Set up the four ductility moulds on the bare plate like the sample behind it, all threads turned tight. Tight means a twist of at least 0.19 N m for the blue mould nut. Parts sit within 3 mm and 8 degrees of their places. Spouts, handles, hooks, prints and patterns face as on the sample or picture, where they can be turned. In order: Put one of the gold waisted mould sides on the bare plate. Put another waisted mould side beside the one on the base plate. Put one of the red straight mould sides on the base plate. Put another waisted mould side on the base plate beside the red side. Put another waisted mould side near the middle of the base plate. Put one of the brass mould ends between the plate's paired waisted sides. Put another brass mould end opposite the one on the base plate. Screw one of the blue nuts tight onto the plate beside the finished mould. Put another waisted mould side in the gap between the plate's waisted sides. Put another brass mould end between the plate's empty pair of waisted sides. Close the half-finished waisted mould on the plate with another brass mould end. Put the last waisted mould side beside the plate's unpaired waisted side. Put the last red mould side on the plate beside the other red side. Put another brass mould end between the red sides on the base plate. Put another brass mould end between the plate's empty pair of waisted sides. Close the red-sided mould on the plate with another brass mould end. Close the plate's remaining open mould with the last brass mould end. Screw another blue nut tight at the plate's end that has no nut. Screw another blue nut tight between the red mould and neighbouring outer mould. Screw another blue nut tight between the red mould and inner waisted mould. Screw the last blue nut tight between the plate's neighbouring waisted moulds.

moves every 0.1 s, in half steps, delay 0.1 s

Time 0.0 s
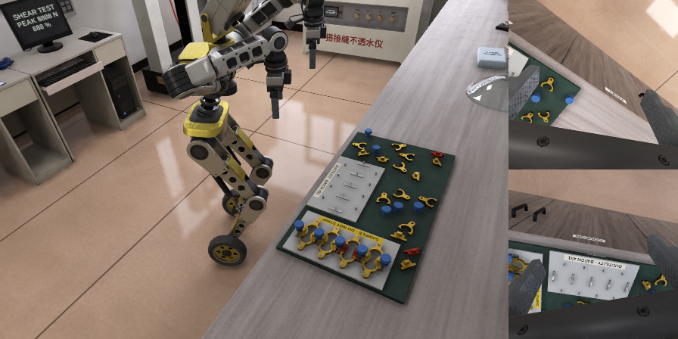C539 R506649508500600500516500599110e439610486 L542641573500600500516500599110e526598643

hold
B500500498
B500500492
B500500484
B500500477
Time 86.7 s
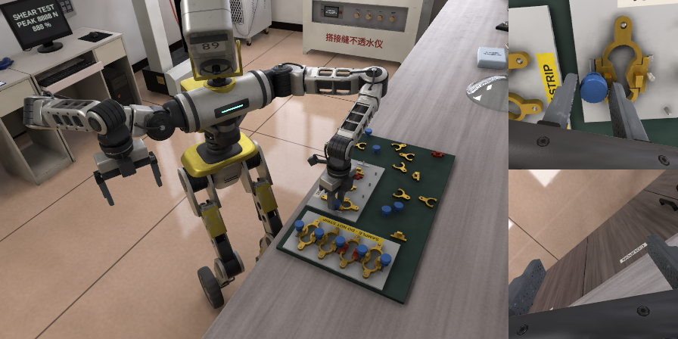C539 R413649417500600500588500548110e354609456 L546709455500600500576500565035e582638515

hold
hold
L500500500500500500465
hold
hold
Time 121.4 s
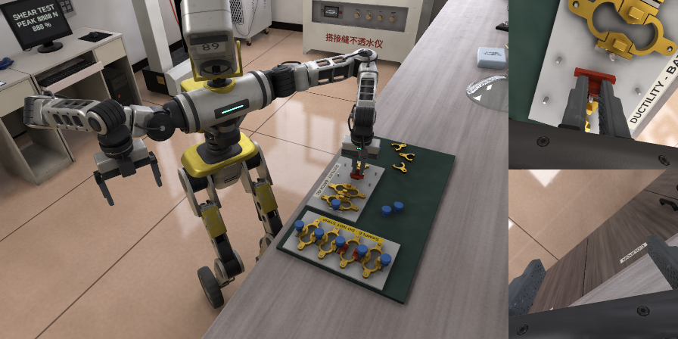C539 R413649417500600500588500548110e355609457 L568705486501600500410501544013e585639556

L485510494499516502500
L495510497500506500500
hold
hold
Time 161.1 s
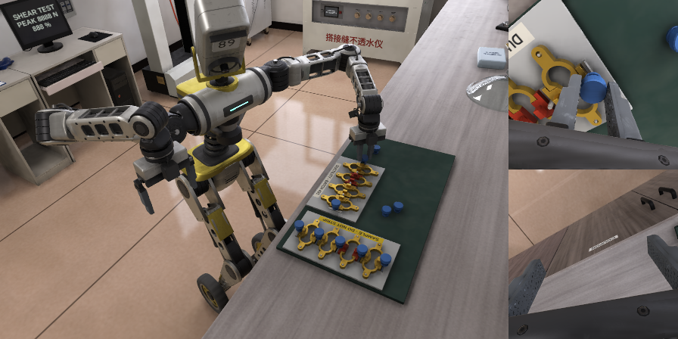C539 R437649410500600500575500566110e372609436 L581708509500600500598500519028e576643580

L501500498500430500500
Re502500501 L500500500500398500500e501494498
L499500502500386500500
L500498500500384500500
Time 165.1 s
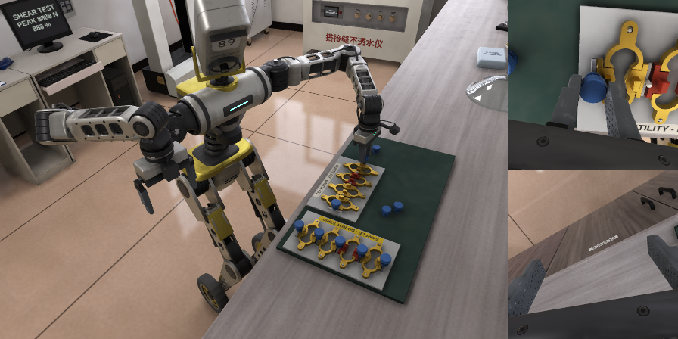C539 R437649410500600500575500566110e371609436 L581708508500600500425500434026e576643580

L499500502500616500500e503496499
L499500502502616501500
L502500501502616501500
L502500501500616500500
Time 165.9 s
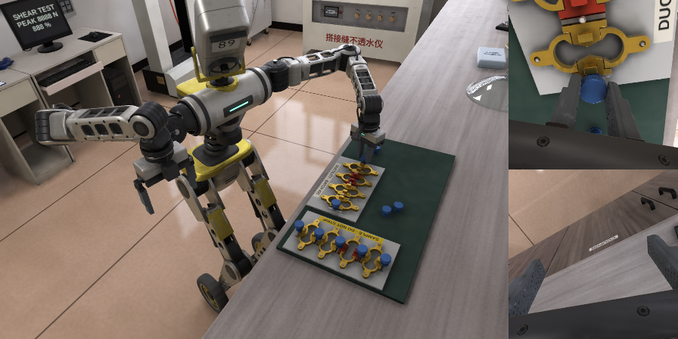C539 R437649410500600500576500566110e372609436 L581708508500600500452500588026e576643580

L502500501500616500500
L502500501500616500500
L502500501500616500500e502496496
L502500501500616500500
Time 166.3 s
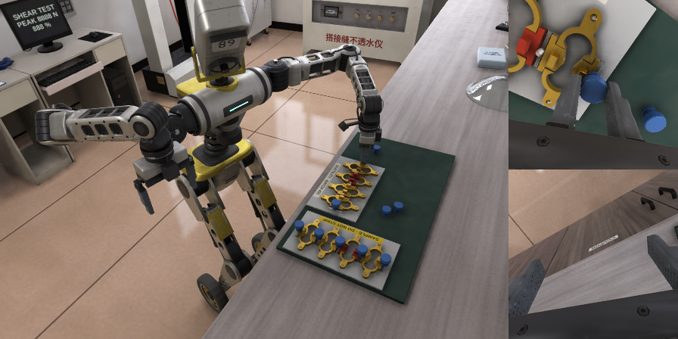C539 R437649410500600500575500566110e372609436 L581708509500600500538500592026e576643580

L503500499500618500500
L503500499500610500500
L501500498500568500500
hold
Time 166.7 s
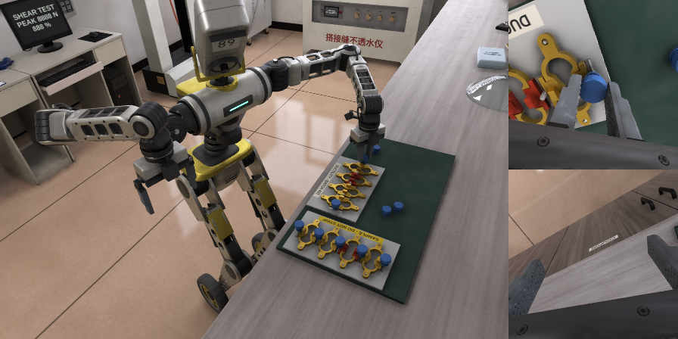C539 R437649410500600500575500566110e371609436 L581708509500600500594500535026e576643580

hold
hold
L500500500498484499510
L501500498498464499509
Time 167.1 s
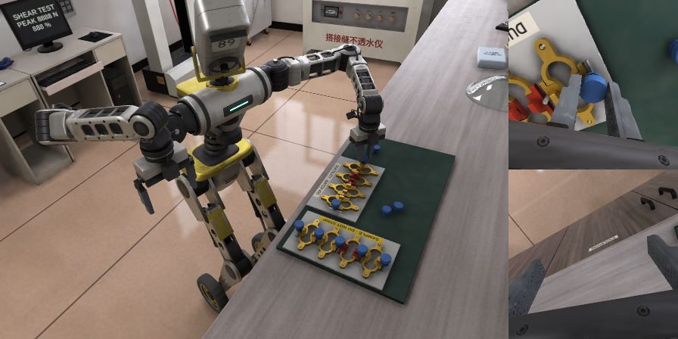C539 R437649410500600500575500566110e372609436 L581708509500600500594500533026e576643580

L501500498500430500500
Re502500501 L500500500502400501500e501494498
L499502502500386500500
L500500500500384500500
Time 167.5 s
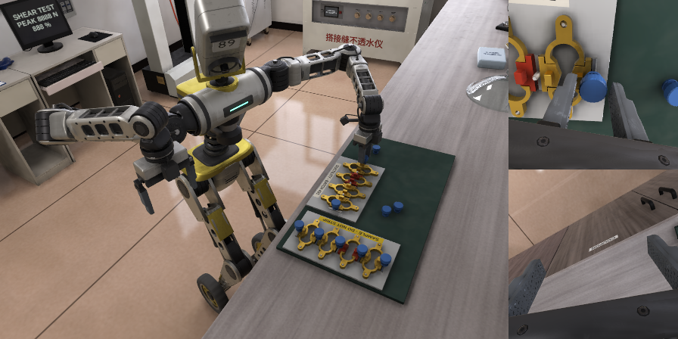C539 R437649410500600500575500566110e372609436 L581708508500600500559500581035e576643580

L499500502500384500500
L500500500500382500500
L500500500500382500500
L500500500500384500500e501496498
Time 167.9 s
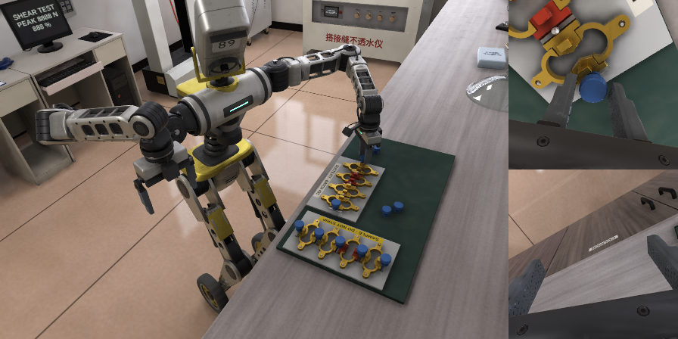C539 R437649410500600500575500566110e372609436 L581708509500600500474500597035e576643580

L500500500500384500500
L500500500500384500500
L500500500500384500500
L500500500500382500500
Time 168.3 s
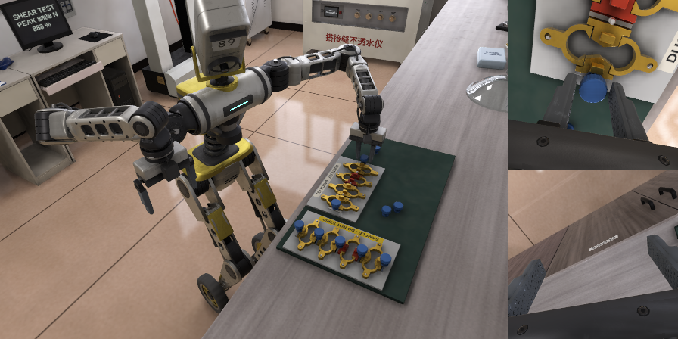C539 R437649410500600500575500566110e371609436 L581708508500600500409500541035e576643580

L500500500500382500500
L500500500501384498500e503496499
L500500500500384500500
L500498500500384500500
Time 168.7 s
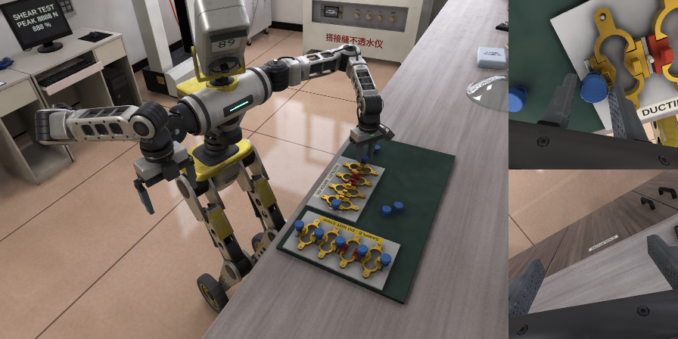C539 R437649410500600500575500566110e371609436 L581708509500600500411500454035e576643580

L500500500500382500500
L500500500500382500500
L500502500500384500500e502498501
L500500500500392500500
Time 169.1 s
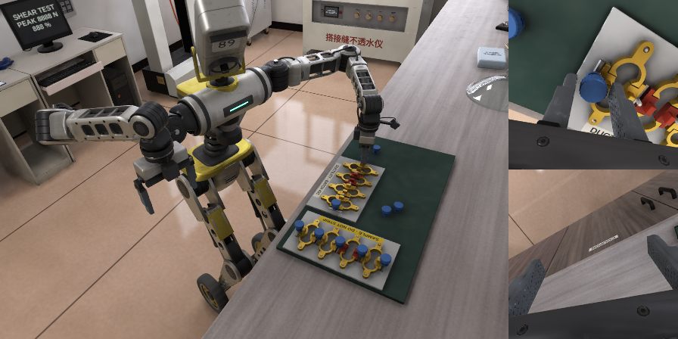C539 R437649410500600500575500566110e372609436 L581708509500600500481500402035e576644580

L500500500500434500500
L500500500500478500500
L500500500500496500500
hold
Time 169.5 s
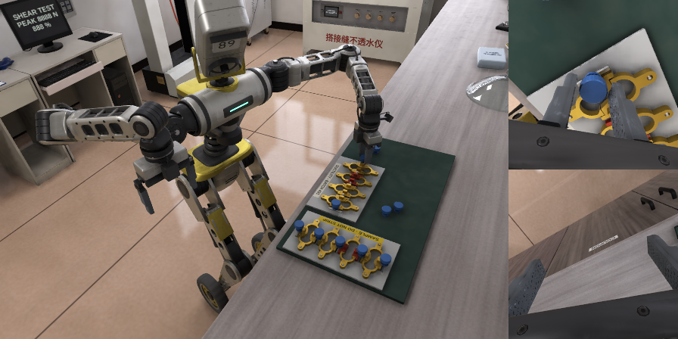C539 R437649410500600500575500566110e372609436 L581708509500600500521500402035e576644580

L500500500500500500465
hold
hold
hold
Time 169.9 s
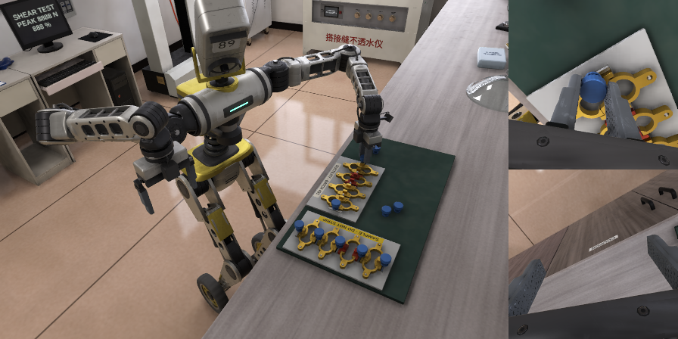C539 R437649410500600500575500566110e372609436 L581708508500600500522500402026e576644580

L500500500500510500500
L500500500500550500500
L500500500500594500500
L500500500500612500500
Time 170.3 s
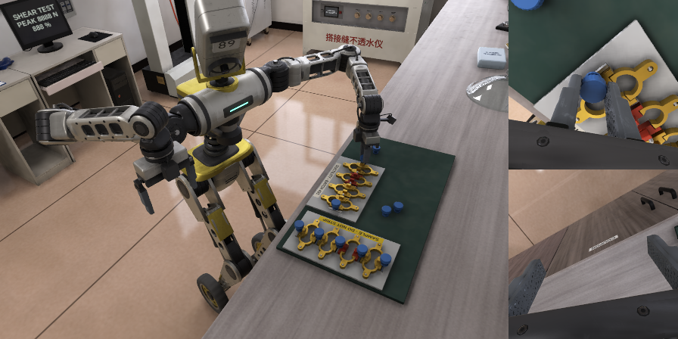C539 R437649410500600500575500566110e372609436 L581708508500600500495500400026e576644580

L500500500500616500500e502494496
L500500500500616500500
L500500500500616500500
L500500500500618500500
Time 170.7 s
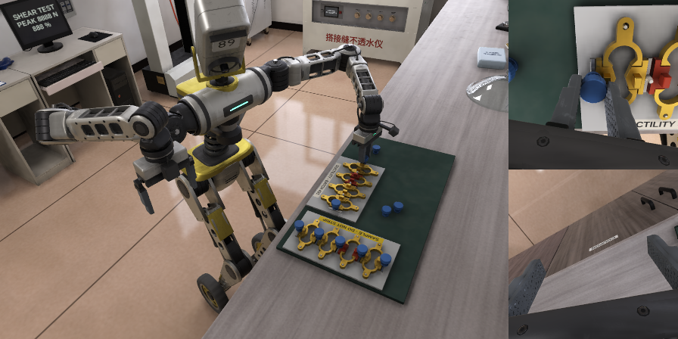C539 R437649410500600500576500566110e372609436 L581708508500600500420500441026e576643580

L500500500500618500500
L500500500500616500500
L502500501500616500500e503496499
L502500501500616500500
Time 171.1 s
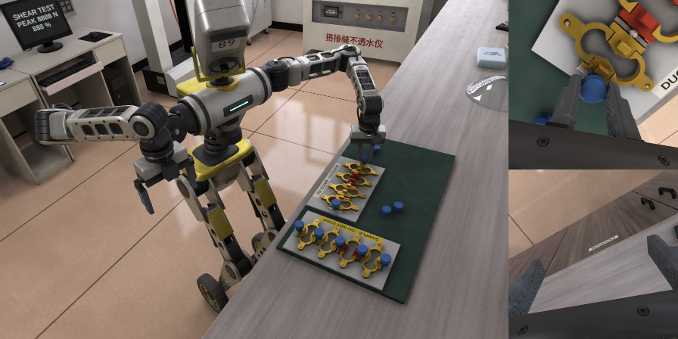C539 R437649410500600500576500566110e372609436 L581708508500600500403500526026e576644580

L502500501500616500500
L502500501500618500500
L502500501500618500500
L502500501500616500500e502496501
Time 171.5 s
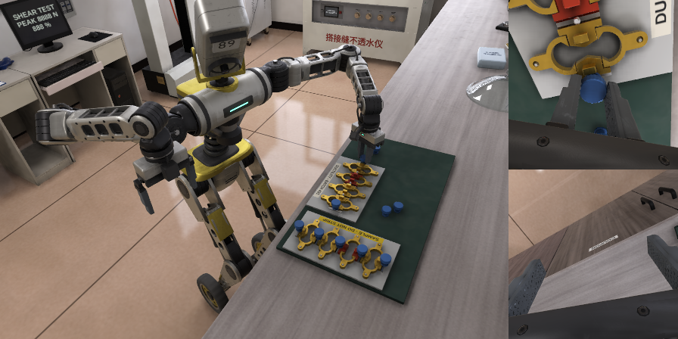C539 R437649410500600500575500566110e372609436 L581708508500600500460500592026e576644580

L502500501500616500500
L502500501500616500500
L502500501500616500500
L502500501500616500500
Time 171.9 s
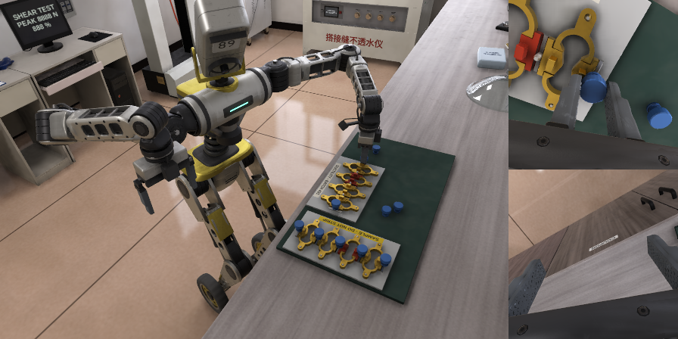C539 R437649410500600500575500566110e372609436 L581708509500600500546500589026e576643580

L500500500500608500500e501494498
L500500500500568500500
L500500500500524500500
hold
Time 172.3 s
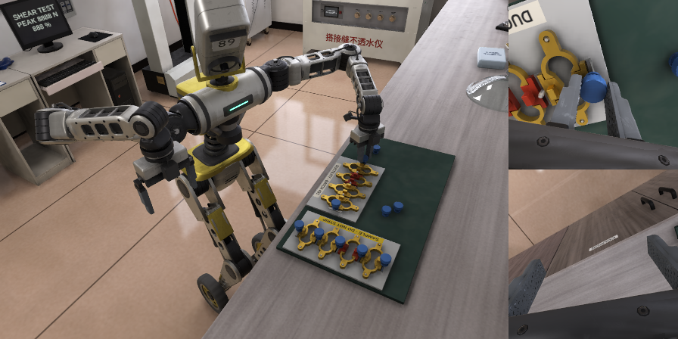C539 R437649410500600500575500566110e371609436 L581708509500600500590500544026e576643580

hold
L500500500500484500510
L500500500500462500509
L500500500500430500500
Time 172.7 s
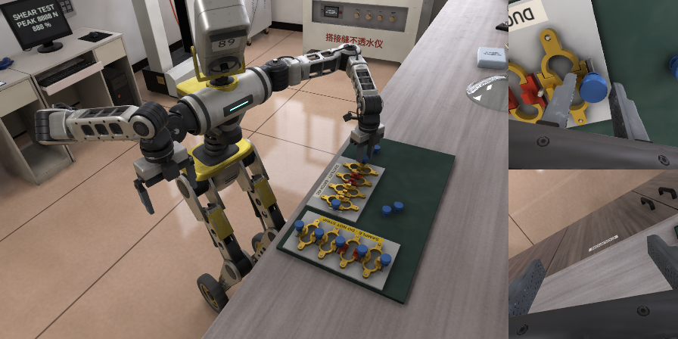C539 R437649410500600500575500566110e371609436 L581708509500600500586500552036e576643580

L500500500500400500500
L500500500500386500500
L500500500500384500500
L500500500500384500500e503496499
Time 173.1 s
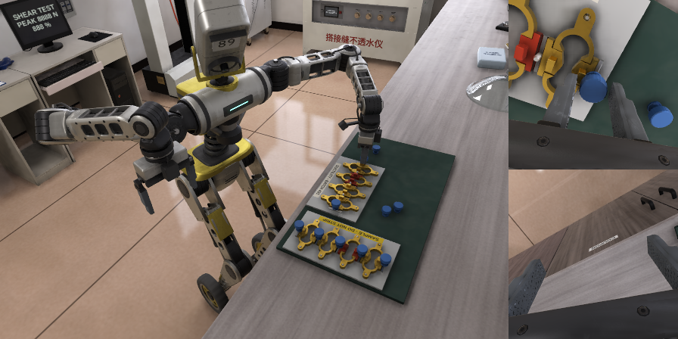C539 R437649410500600500575500566110e371609436 L581708508500600500527500596035e576643580

L500500500500382500500
L500500500500382500500
L500500500500384500500
L500500500500384500500
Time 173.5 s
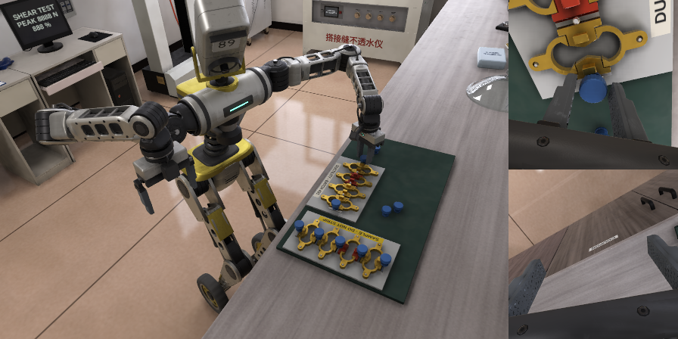C539 R437649410500600500575500566110e372609436 L581708509500600500441500581035e576643580

L500500500500384500500
L502500501501384498500e503496499
L500500500501384498500
L498498499500384500500
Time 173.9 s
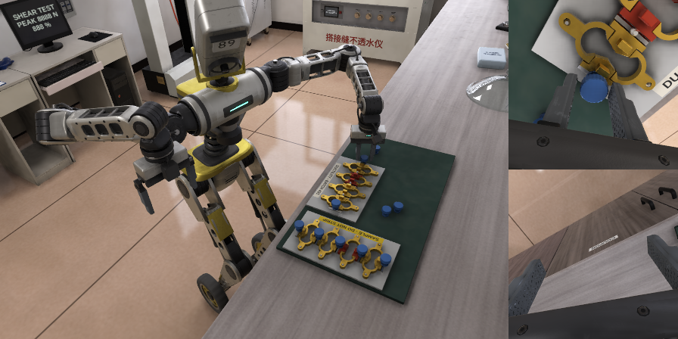C539 R437649410500600500575500566110e372609436 L581708509500600500400500505035e576643580

L500500500500382500500
L502502501500382500500
L500500500500384500500e502496501
L500500500500384500500
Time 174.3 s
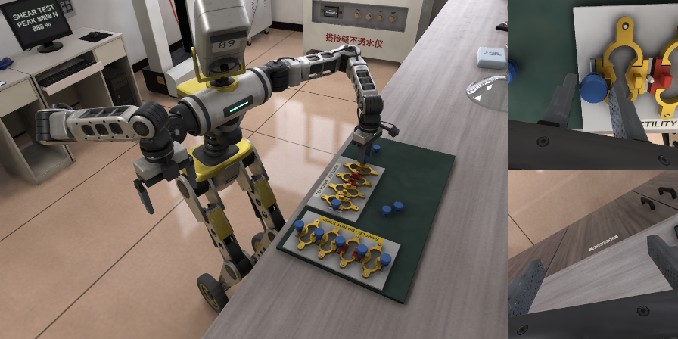C539 R437649410500600500575500566110e372609436 L581708509500600500433500425035e576644580

L500498500501384498500
L500500500501382498500
L500500500500392500500
L500500500500434500500
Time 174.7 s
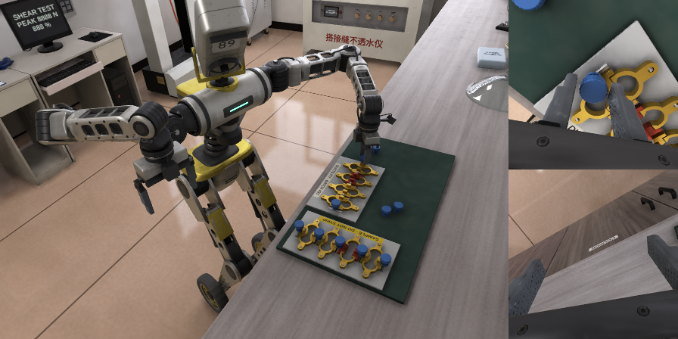C539 R437649410500600500575500566110e372609436 L581708509500600500516500401035e576644580

L500500500500476500500
hold
hold
L500500500500502500465
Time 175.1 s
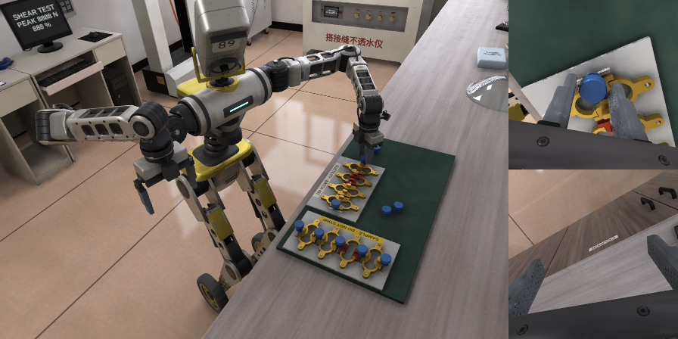C539 R437649410500600500575500566110e372609436 L581708508500600500535500406035e576644580

hold
L500500500500500500500
hold
L500500500500508500500
L500500500500546500500
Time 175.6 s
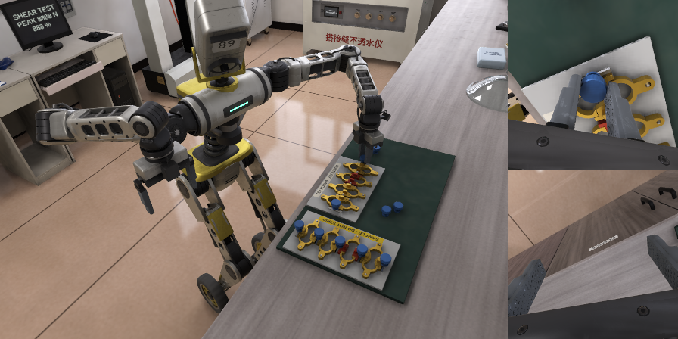C539 R437649410500600500575500566110e372609436 L581708509500600500535500406026e576644580

L500502500500586500500e503494499
L500500500500604500500
L500500500500608500500
L500500500500608500500
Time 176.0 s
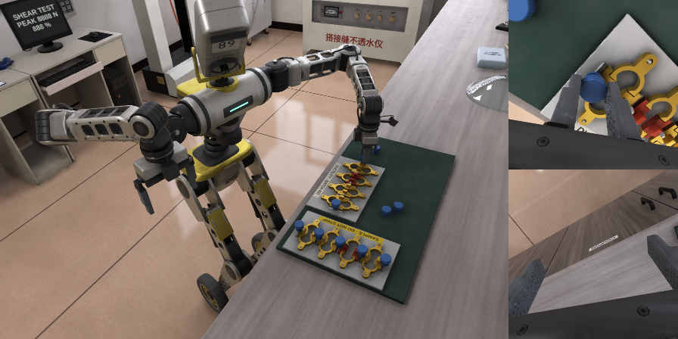C539 R437649410500600500575500566110e372609436 L581708508500600500480500402026e576643580

L500500500500608500500
L500500500500608500500
L500500500500608500500
L500500500500608500500e503494499
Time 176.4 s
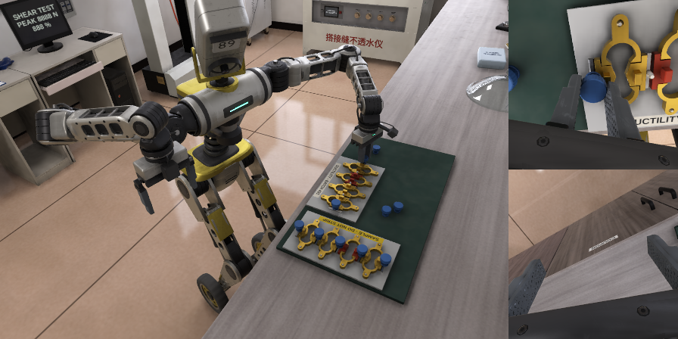C539 R437649410500600500575500566110e372609436 L581708508500600500414500448026e576644580

L500500500500608500500
L502500501500608500500
L502500501502608501500
L502500501502608501500
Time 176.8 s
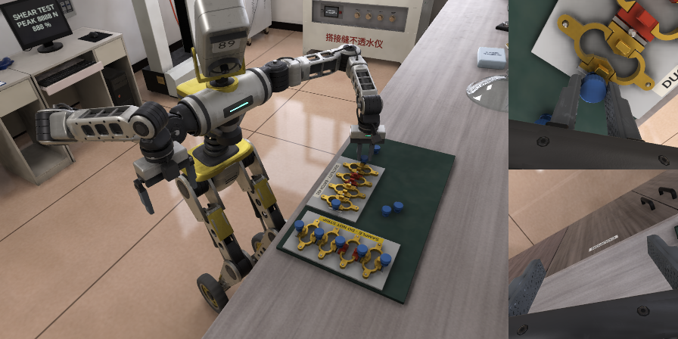C539 R437649410500600500575500566110e372609436 L581708508500600500404500528026e576643580

L502500501500608500500
L502500501500608500500e502496501
L502500501502608501500
L502500501502608501500
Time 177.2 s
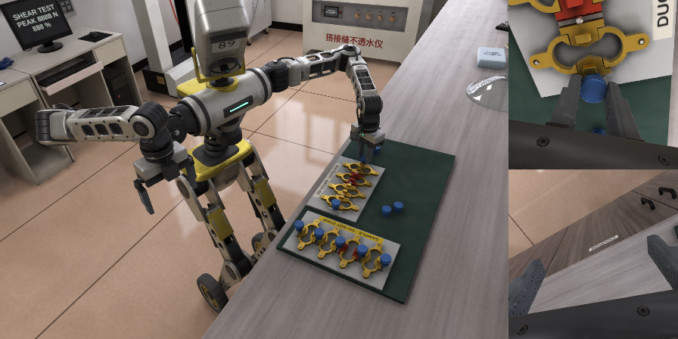C539 R437649410500600500575500566110e372609436 L581708508500600500456500590026e576643580

L502500501500608500500
L502500501500608500500
L502500501500602500500
L500500500500564500500e502494496
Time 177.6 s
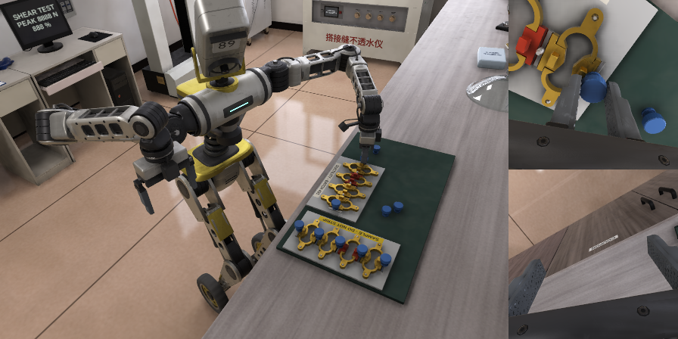C539 R437649410500600500575500566110e372609436 L581708509500600500536500593026e576644580

L500502500500524500500
hold
hold
L500502500501488498510
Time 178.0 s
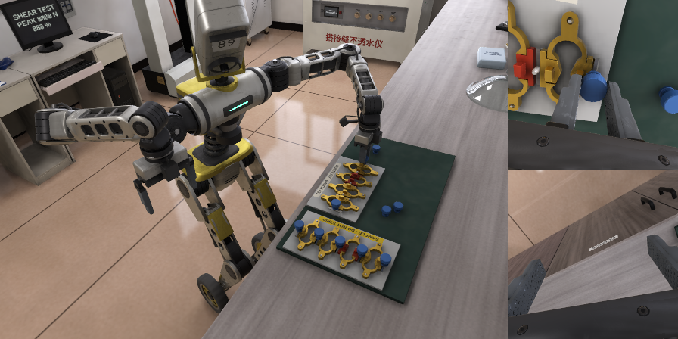C539 R437649410500600500576500566110e372609436 L581708508500600499560501580026e576643580

L500502500501470498509
L500500500500452500500
L500498500499446502500
L500500500500464500500
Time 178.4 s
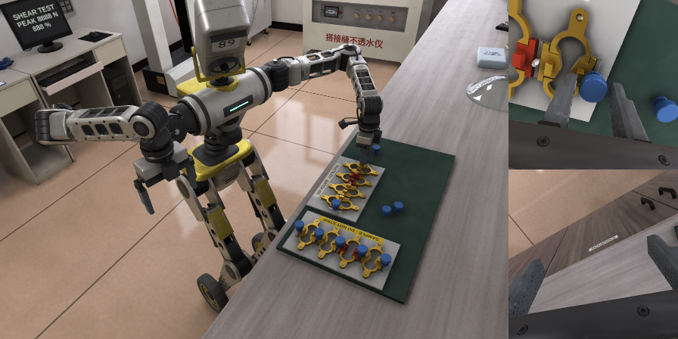C539 R437649410500600500575500566110e372609436 L581708508501600500542500591035e576643580

hold
hold
hold
hold
hold
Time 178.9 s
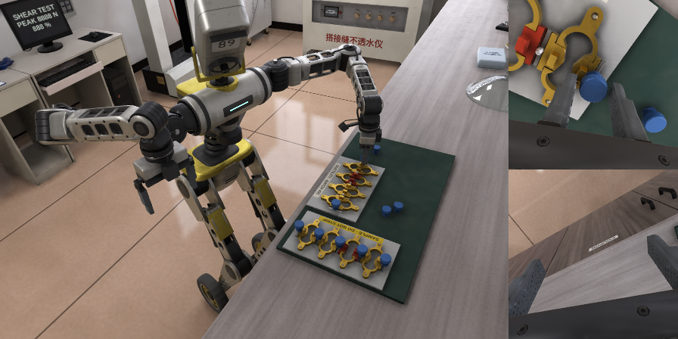C539 R437649410500600500575500566110e372609436 L581708508501600500527500596035e576643580

L500500500500500500465
hold
hold
hold
L500500500500504500500
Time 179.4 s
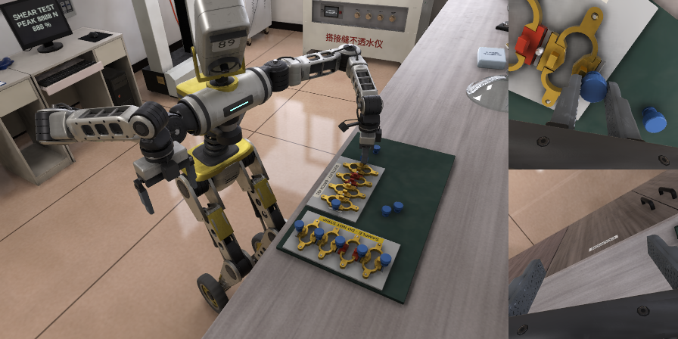C539 R437649410500600500575500566110e372609436 L581708508501600500527500596026e576643580

L500500500500514500500
L500500500500532500500
L500500500500554500500
L500500500500552500500
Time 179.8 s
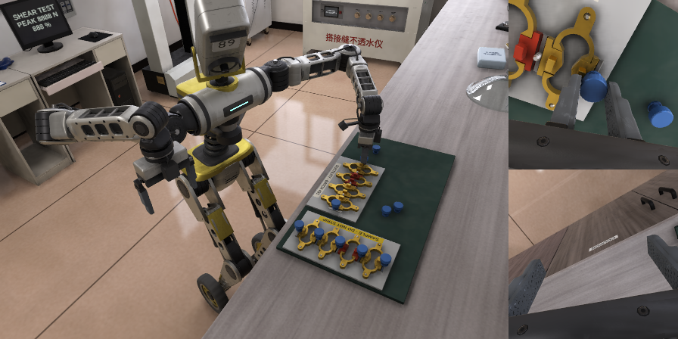C539 R437649410500600500575500566110e372609436 L581708508501600500542500591027e576643580

L499500502500528500500
hold
hold
L499500502502502501514
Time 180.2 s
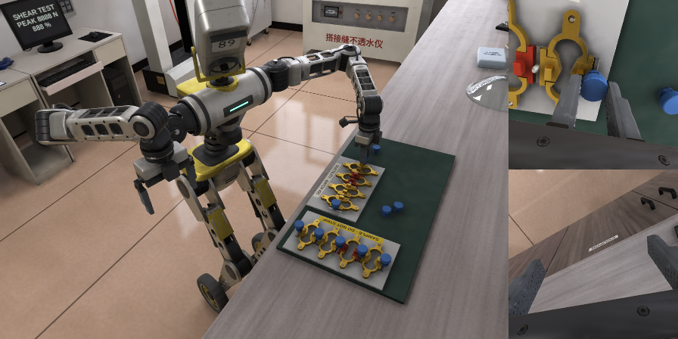C539 R437649410500600500576500566110e372609436 L581708508501600499558500582026e576643580

hold
hold
hold
L500496500
L500482500
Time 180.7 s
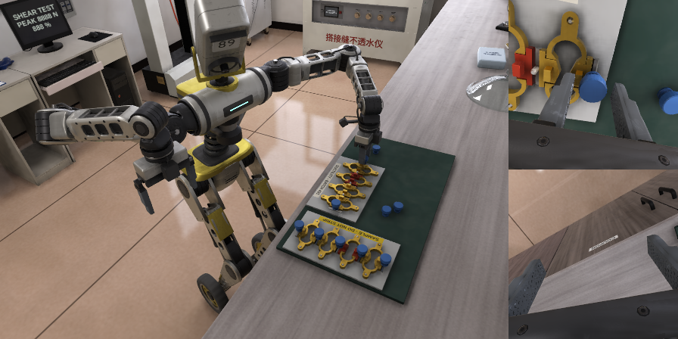C539 R437649410500600500575500566110e372609436 L581708509500600500558500581040e576643580

L500470500500496500500
L504478505500480500500
L508492511500458500500
L512500516500434500500
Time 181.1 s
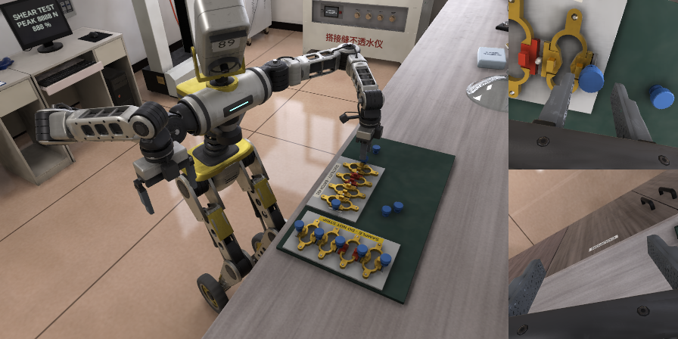C539 R437649410500600500575500566110e372609436 L581704509500600500549500587040e576643581

L516500520500416500500
L520500522500408500500
L518500521500406500500
L518500521500408500500
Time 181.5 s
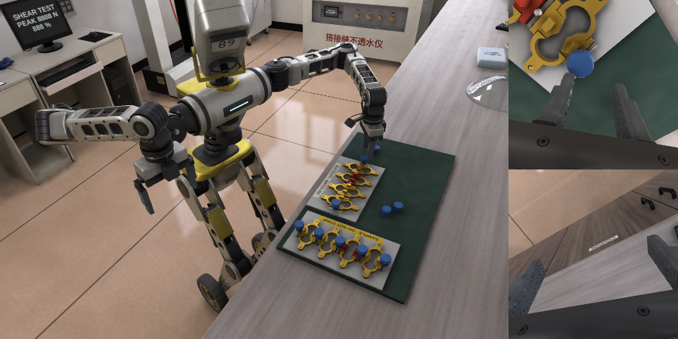C539 R437649410500600500575500566110e372609436 L585704514500600500487500599040e574643584

L518500521500408500500
L519504524500406500500
L519508524500406500500
L518508521501408498500
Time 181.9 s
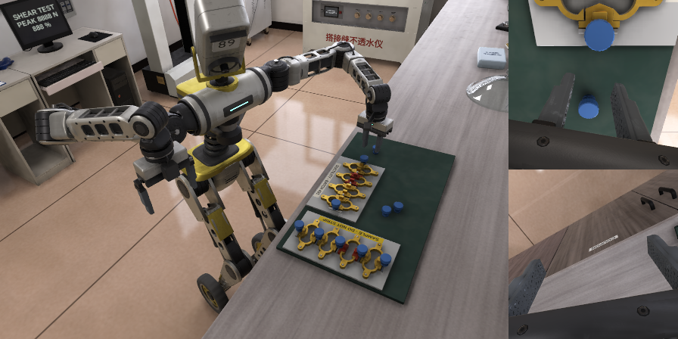C539 R437649410500600500575500566110e372609436 L589704519500600500425500566040e572643588

L518508521501408498500
L518508521498406499500
L517508523500406500500
L517508523500408500500
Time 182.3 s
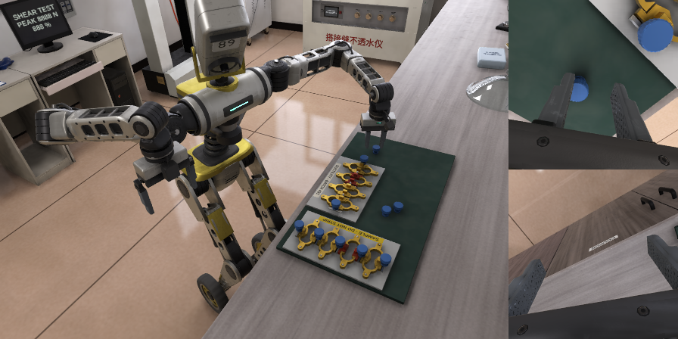C539 R437649410500600500575500566110e372609436 L593706524500600500400500500040e570643591

L518508521500410500500
L514508516500428500500
L510508510500452500500
L506504506501476498500
